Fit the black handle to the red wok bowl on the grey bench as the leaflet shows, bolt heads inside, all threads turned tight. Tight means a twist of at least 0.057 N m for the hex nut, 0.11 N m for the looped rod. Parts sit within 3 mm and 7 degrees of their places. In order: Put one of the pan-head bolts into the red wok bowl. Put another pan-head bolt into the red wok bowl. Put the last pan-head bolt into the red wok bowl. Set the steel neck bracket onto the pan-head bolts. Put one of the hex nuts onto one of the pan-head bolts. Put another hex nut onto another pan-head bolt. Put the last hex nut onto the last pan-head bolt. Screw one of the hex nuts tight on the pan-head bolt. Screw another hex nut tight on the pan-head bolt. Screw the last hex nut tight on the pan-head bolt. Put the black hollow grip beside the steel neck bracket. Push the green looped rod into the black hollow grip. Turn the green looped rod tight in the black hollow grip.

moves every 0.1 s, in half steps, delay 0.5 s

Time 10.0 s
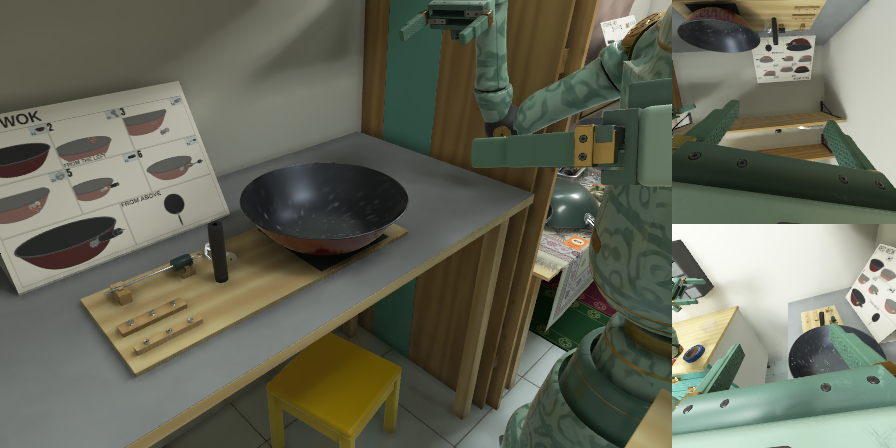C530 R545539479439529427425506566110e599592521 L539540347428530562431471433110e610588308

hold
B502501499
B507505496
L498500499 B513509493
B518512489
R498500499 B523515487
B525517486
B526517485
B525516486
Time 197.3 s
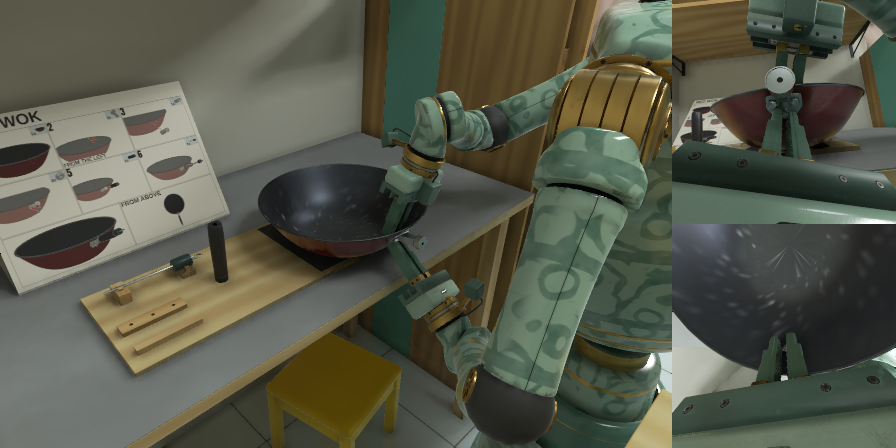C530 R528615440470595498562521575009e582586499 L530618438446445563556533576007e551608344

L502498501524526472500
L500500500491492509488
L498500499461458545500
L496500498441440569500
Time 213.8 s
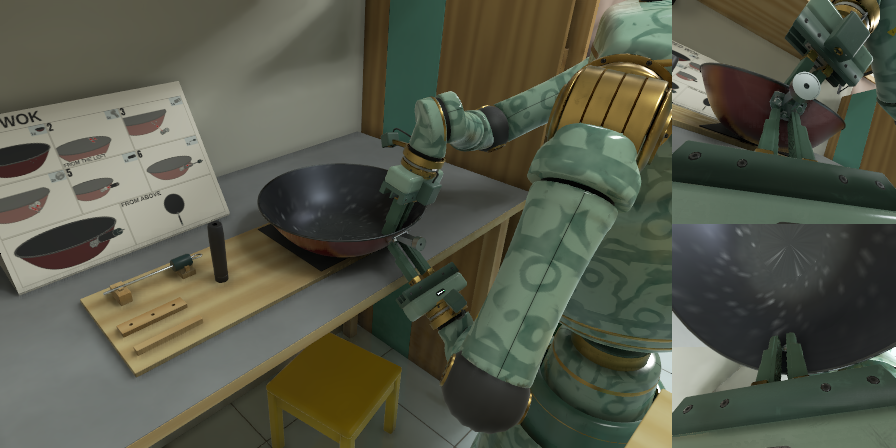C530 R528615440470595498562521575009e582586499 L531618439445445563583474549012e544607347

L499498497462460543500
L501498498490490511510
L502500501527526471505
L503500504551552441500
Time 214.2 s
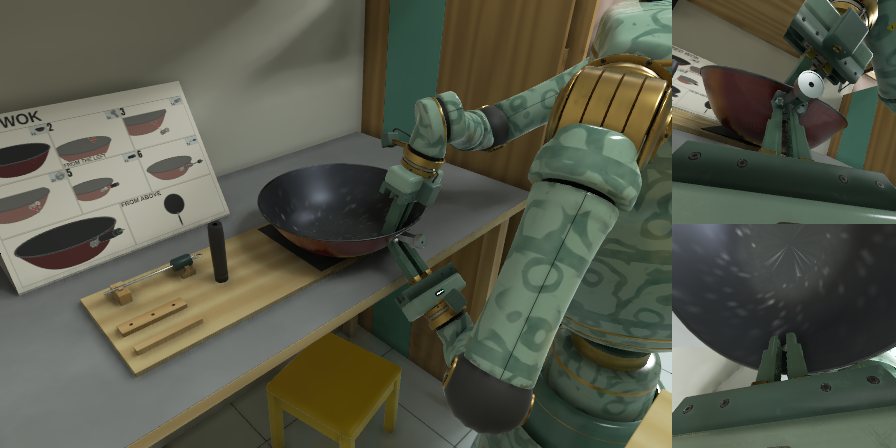C530 R528615440470595498562521575009e582586499 L530618439446444563578493562007e546608346

L504500505563564427500e460494520
L505498503561562431500
L502498501538538457500
L500498500510510489488
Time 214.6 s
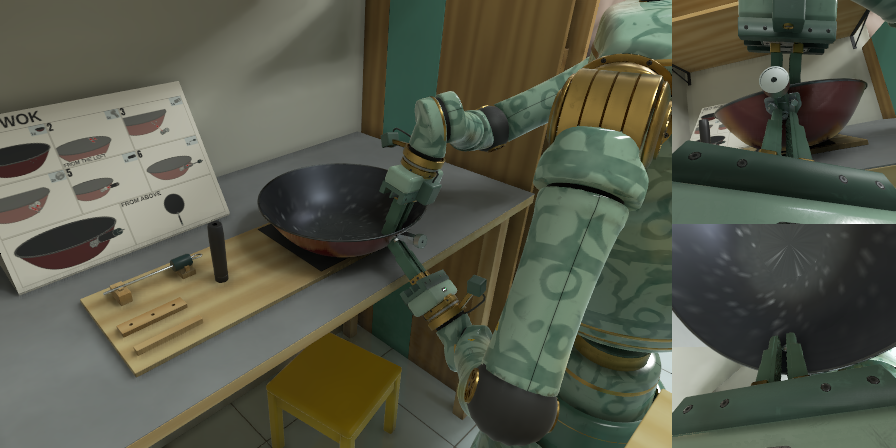C530 R528615440470595498563521575009e582586499 L530617439445445563553535577017e551608344

L500498500475476530500
L496500498449448559500
L497500496437434573500e533506484
L497498496439438569500
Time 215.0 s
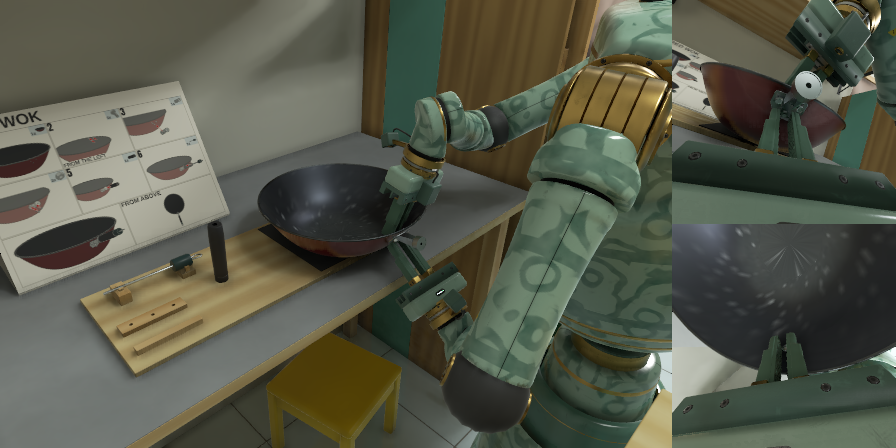C530 R528615440470595498562521575009e582586499 L531618439445445563583473549012e544607347

L499498497462460543500
L500498500490490511510
L502500501524524472505
L503500504551552441500
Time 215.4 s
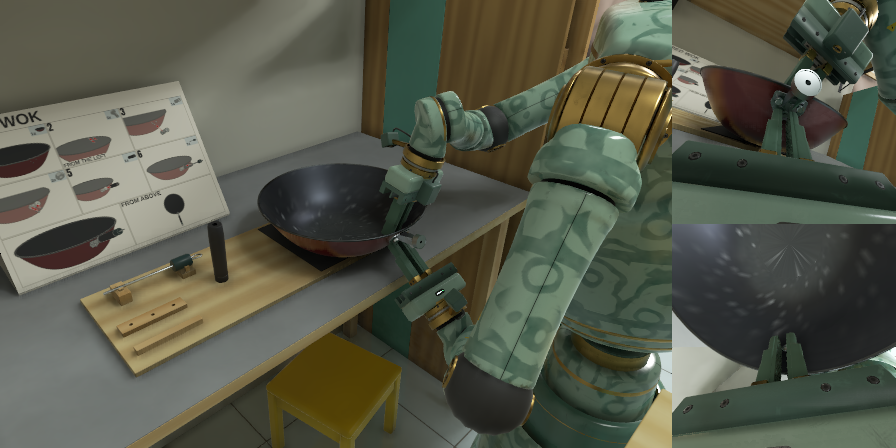C530 R528615440470595498562521575009e582586499 L530618439446444563578493562007e546608346

L504500505563564427500e460492520
L505498503562562429500
L502498501538540457500
L502498501510510489488
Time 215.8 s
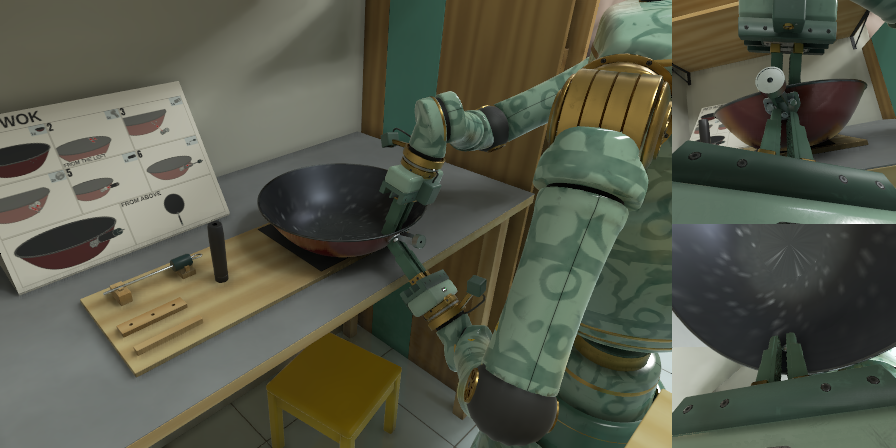C530 R528615440470595498563521575009e582586499 L530617439445445563553536577009e551608344

L498500499475474530500
L498500499449448559500
L497498496437436573500e532506483
L497498496439438569500
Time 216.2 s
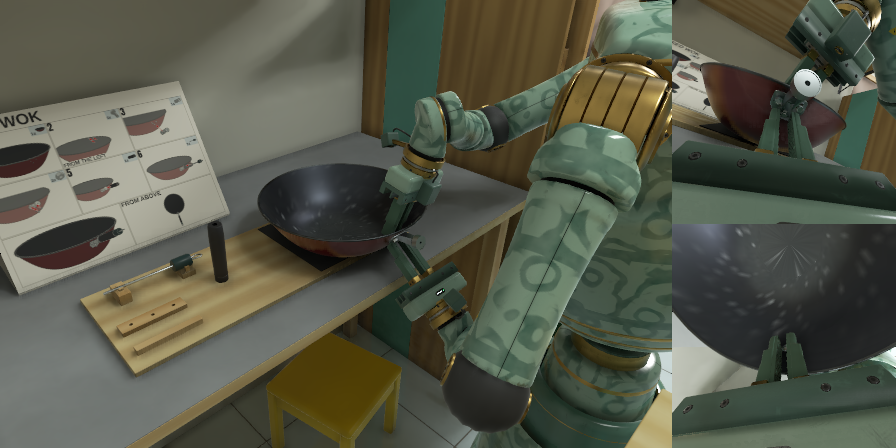C530 R528615440470595498562521575009e582586499 L531618439445445563583473549012e544607347

L497498496462460543500
L501498498492490511510
L502500501526526473505
L504500505551552441500e465494515
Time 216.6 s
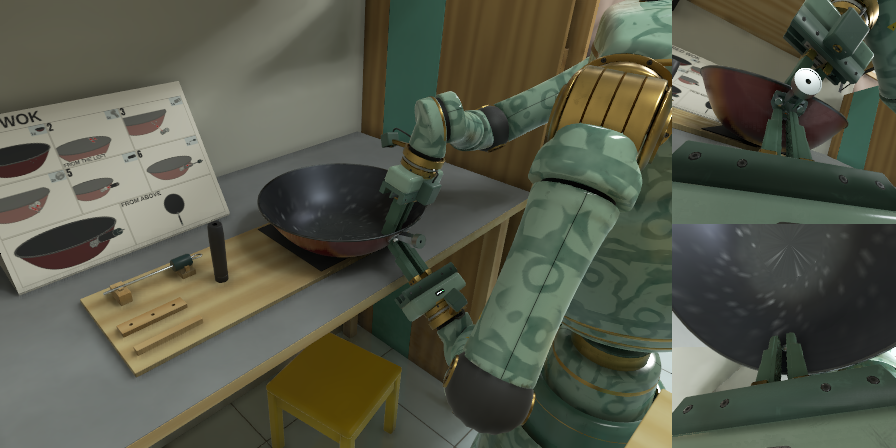C530 R528615440470595498562521575009e582586499 L530618439445445563578493562007e546608346

L504500505563564427500
L504498505561562428500
L502498501537540456500
L500498500510510489488
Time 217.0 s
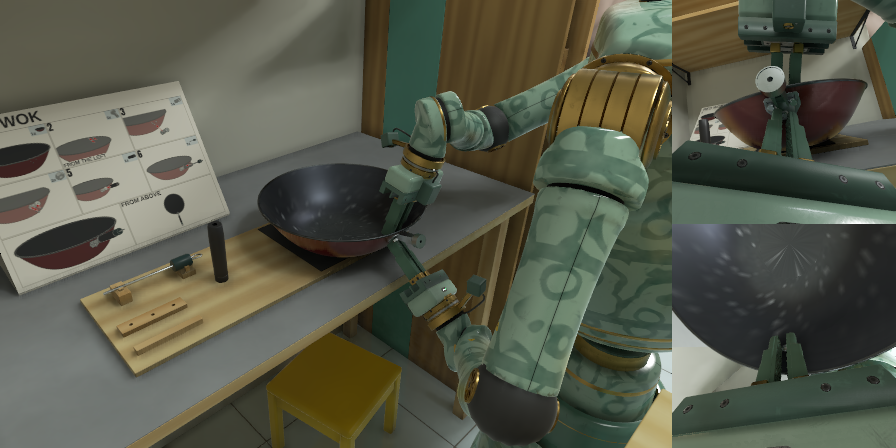C530 R528615440470595498562521575009e582586499 L530617439445445563553535577017e551608344

L498500499475474530500
L496500498448448561500e524506488
L497498496437436573500
L497498496440438570500
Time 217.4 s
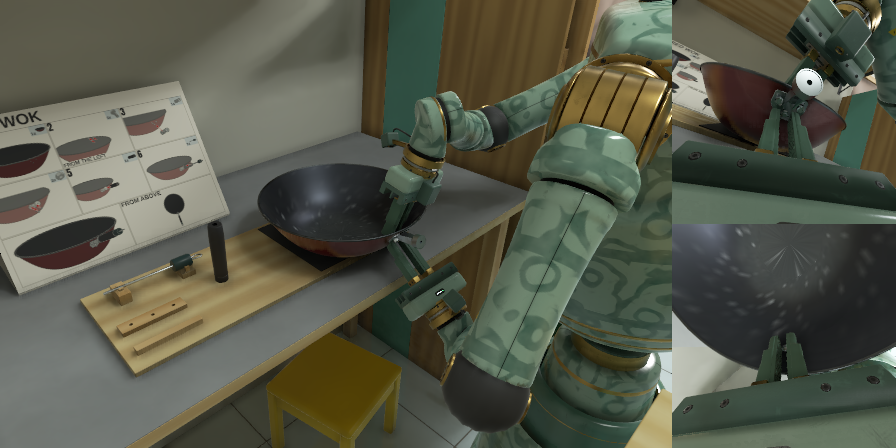C530 R528615440470595498562521575009e582586499 L531618440445445563583473549012e544607347

L499498497461460545500
L501498498487486516510
L500498500499498502505
hold
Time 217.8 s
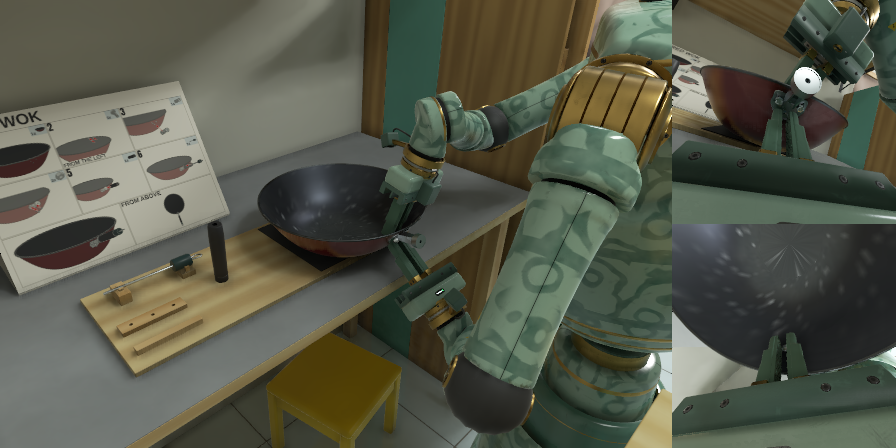C530 R528615440470595498562521575009e582586499 L530618439446445563578494562007e546607346

hold
hold
hold
hold
